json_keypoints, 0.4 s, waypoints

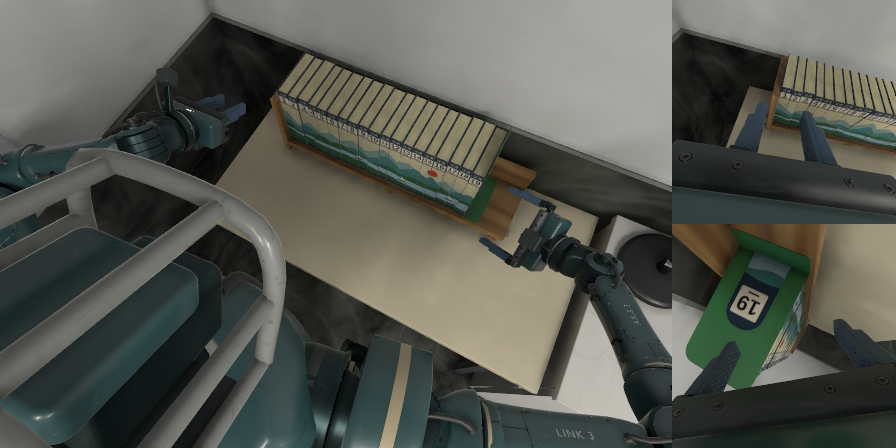R 474 -363 920, 52 73 -44, -77 17 -62, 110. L 478 200 1097, 85 -14 -51, -17 -99 -1, 39. Base. Camera 79 -181 1695, 34 17 -92, 30 -95 -7
{"right": {"points": [411.5, -450.9, 972.6, 523.5, -374.1, 960.0, 423.8, -351.9, 879.6]}, "left": {"points": [376.8, 217.1, 1158.6, 473.4, 171.1, 1096.9, 483.4, 229.0, 1097.4]}, "base": [0.0, 0.0, 0.000]}

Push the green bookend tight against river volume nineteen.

{"right": {"points": [411.2, -452.7, 971.9, 522.9, -375.4, 959.4, 423.1, -353.3, 879.1]}, "left": {"points": [376.9, 217.3, 1158.8, 473.5, 171.2, 1097.1, 483.5, 229.2, 1097.6]}, "base": [0.0, 0.2, 0.000]}
